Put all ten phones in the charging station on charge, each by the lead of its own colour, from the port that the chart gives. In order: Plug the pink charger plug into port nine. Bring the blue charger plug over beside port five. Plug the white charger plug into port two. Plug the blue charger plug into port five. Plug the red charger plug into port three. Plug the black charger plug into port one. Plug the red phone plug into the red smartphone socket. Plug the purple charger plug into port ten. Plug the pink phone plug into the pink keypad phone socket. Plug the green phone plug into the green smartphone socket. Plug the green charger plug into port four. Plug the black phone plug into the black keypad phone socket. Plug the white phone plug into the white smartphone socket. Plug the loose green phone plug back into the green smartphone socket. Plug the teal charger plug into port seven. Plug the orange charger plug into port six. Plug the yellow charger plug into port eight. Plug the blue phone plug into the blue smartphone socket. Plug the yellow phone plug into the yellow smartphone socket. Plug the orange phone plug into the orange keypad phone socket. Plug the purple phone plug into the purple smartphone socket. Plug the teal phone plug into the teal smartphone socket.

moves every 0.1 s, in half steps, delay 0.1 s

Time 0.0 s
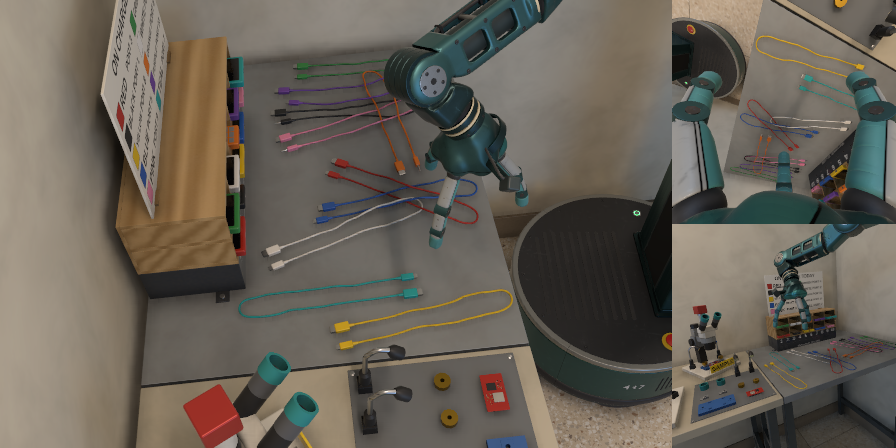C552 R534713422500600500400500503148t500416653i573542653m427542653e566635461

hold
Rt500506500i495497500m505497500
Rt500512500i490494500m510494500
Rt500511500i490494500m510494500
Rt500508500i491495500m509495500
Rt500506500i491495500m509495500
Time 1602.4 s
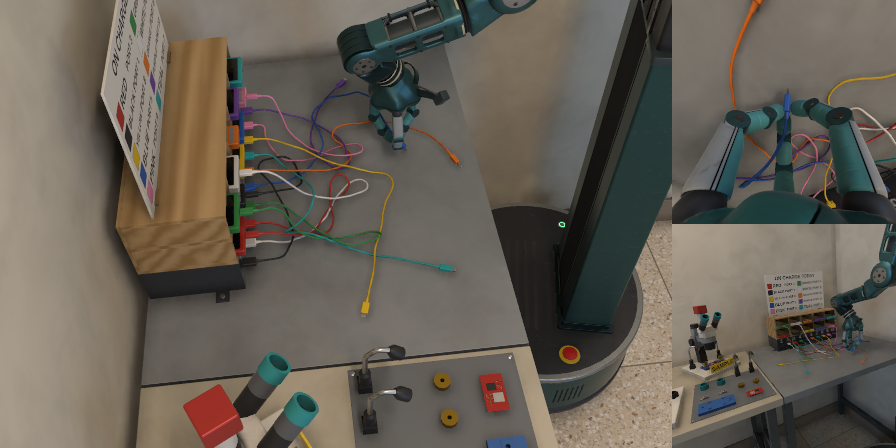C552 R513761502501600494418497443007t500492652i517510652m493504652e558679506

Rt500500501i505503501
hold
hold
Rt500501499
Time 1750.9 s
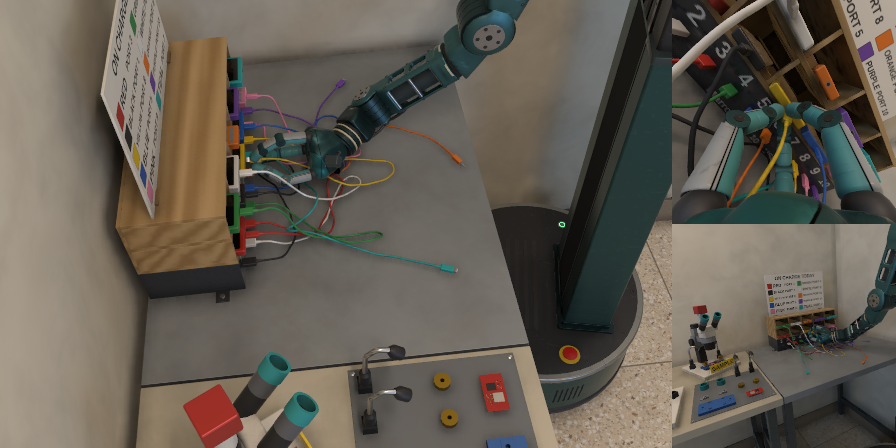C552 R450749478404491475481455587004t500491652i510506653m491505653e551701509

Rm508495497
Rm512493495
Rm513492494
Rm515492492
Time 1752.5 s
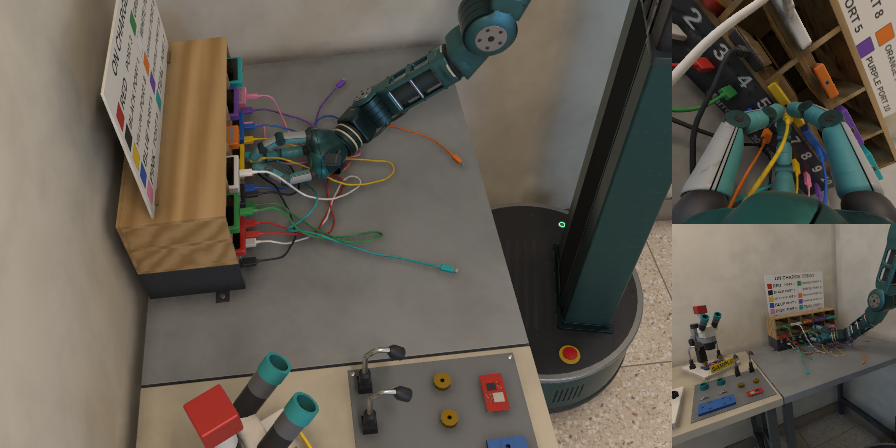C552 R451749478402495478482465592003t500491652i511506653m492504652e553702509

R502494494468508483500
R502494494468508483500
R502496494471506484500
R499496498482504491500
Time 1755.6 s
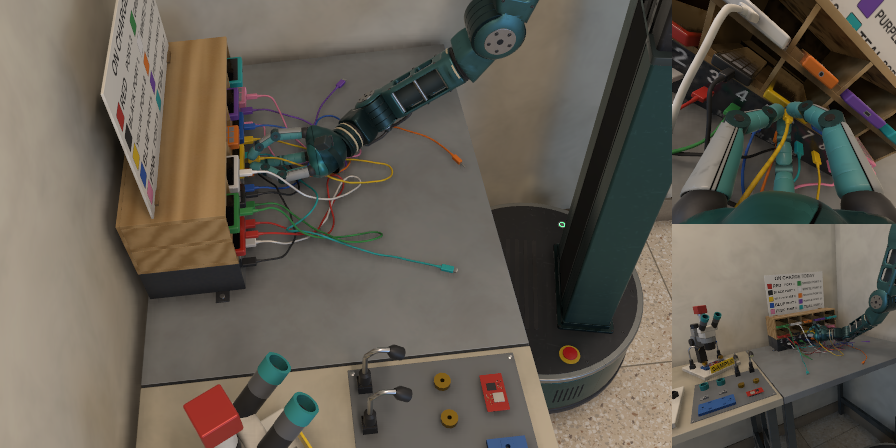C552 R450748477401502484484489598003t500491652i511506653m492504652e555702508

R496500501
hold
R496500499
hold
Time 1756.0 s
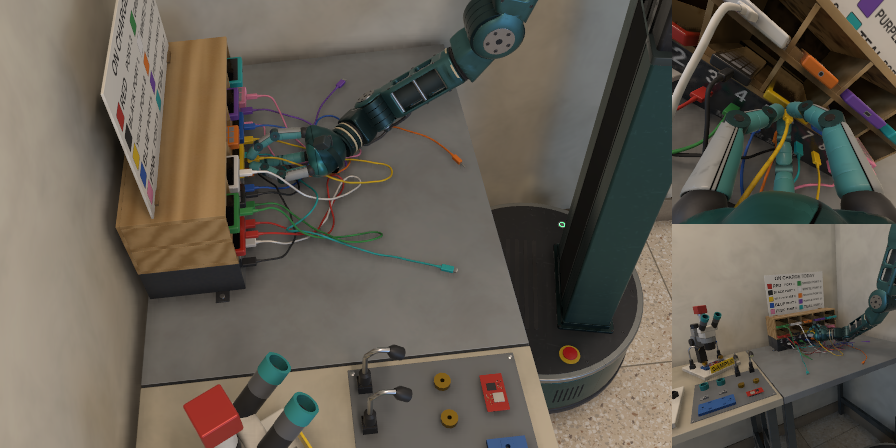C552 R449748477401502484484490598003t500491652i511506653m493504652e554702508

hold
hold
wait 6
R499502498
hold
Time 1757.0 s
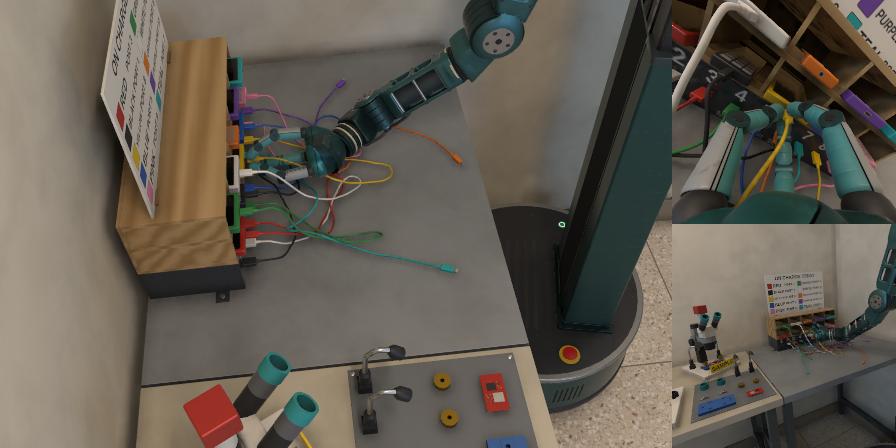C552 R450748477401502484484489598003t500491652i511506653m493504652e554702508

R498502499
R496502499
hold
hold
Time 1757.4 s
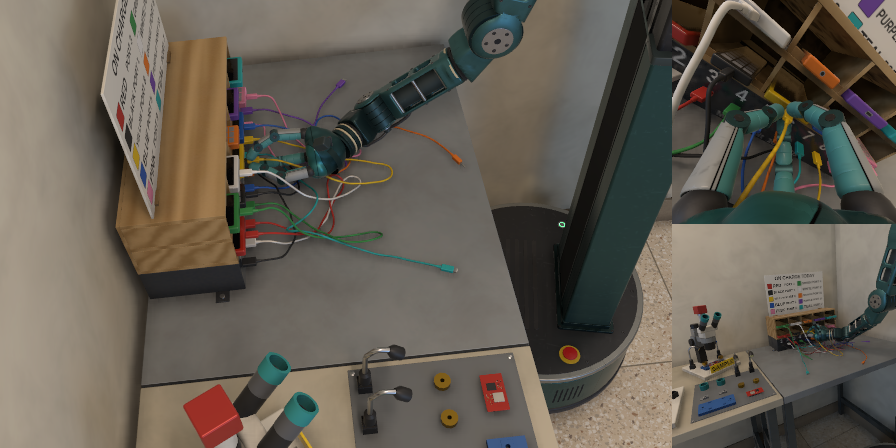C552 R449748477401502484484489598003t500491652i511506653m493504652e553702508

R496500501
hold
R494500498
hold
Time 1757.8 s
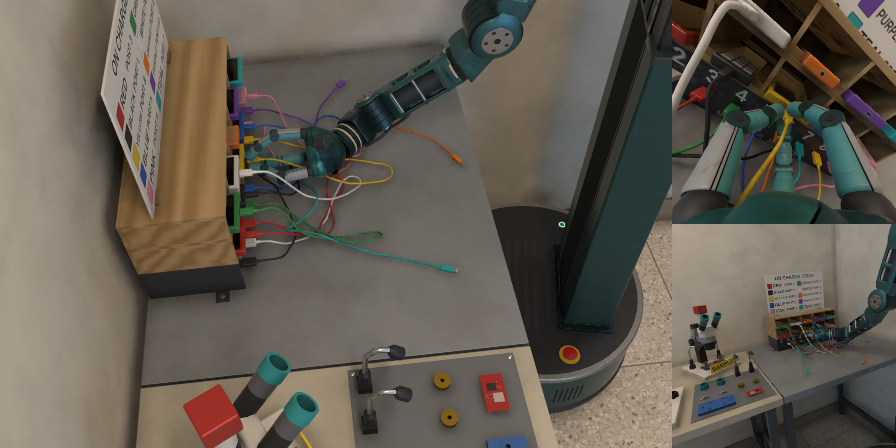C552 R449748477401502484484489598003t500491652i511506653m493504652e553702508

hold
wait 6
R496500501
hold
R494500500
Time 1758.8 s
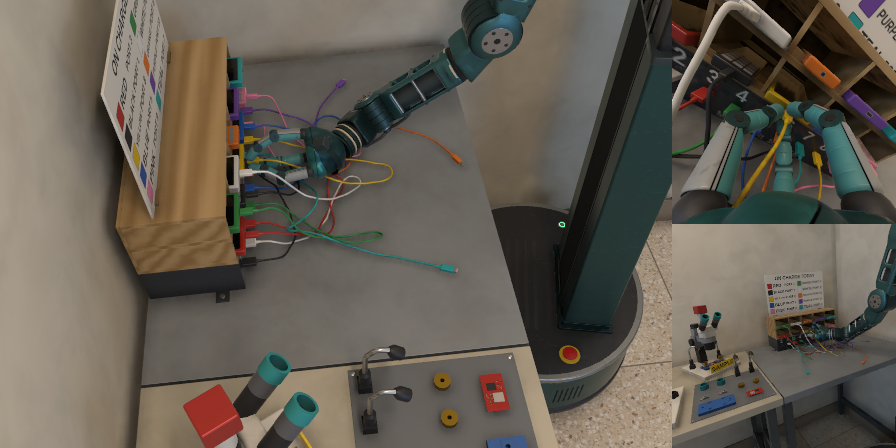C552 R449748477401502484484489598003t500491652i511506653m493504652e553702508

hold
R494500500
R492500500t500501500m503498499
Rm505497498
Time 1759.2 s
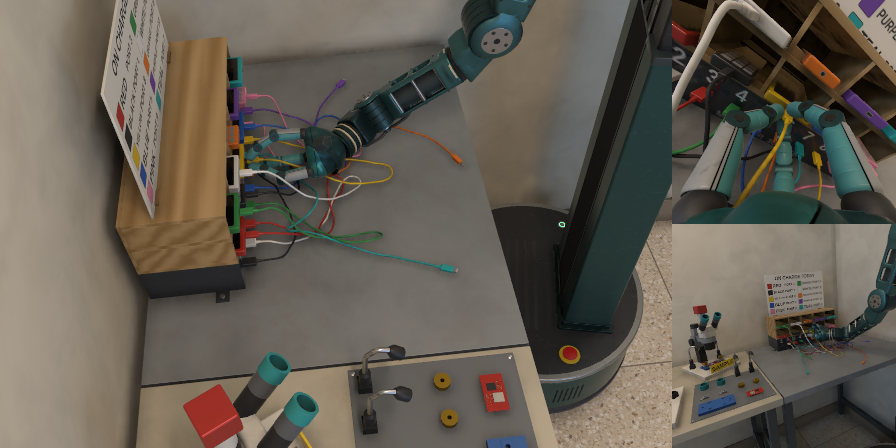C552 R449748477401502484484489598003t500491652i511506653m493504652e553702508

R492500500t500502500m506496497
Rm509495495
R492498500t500503499m512493493
Rm514492492
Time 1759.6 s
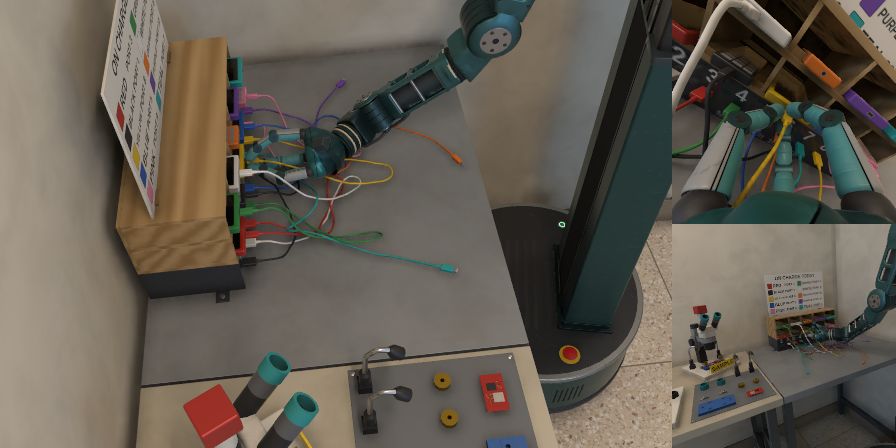C552 R449748477401502484484489598003t500492653i510506653m492505652e553702508

R492498500
hold
hold
hold
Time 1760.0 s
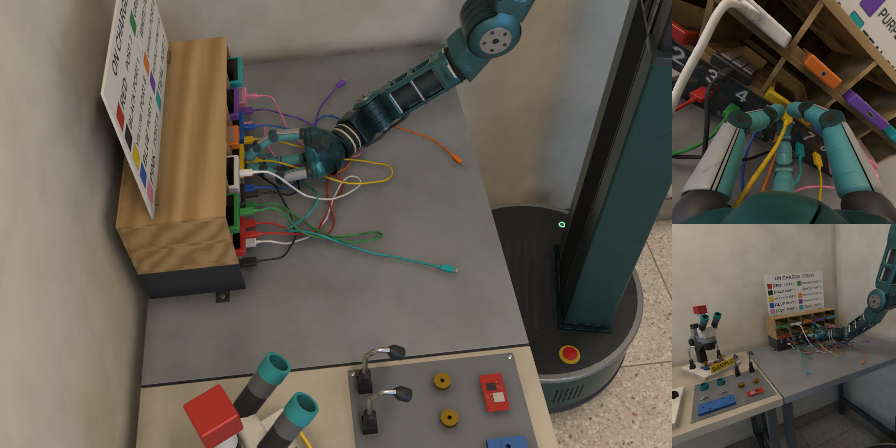C552 R449748477401502484484489598003t500492653i511506653m492504652e552702508

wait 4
R491498502
R491496502
R491496502
R491498502
R489498501
